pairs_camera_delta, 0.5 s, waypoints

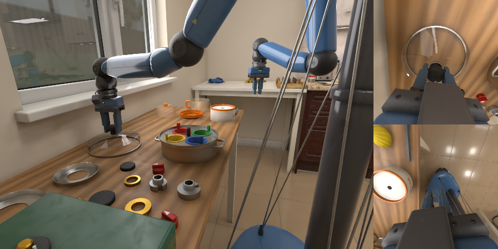R 366 -170 1073, 2 95 30, 100 -1 -5, 17. L -281 18 786, 3 95 31, 97 5 -24, 38. Base. Camera 322, -3 -95 -30

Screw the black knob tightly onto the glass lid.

R: position x=-1 y=+0 z=+0 rotation rx=+0.0 ry=+0.0 rz=-0.1 | L: position x=+0 y=+3 z=+1 rotation rx=+1.7 ry=+62.0 rz=+19.8 grip=-11 | base forward=+0 left=+0 turn_left=+0.0
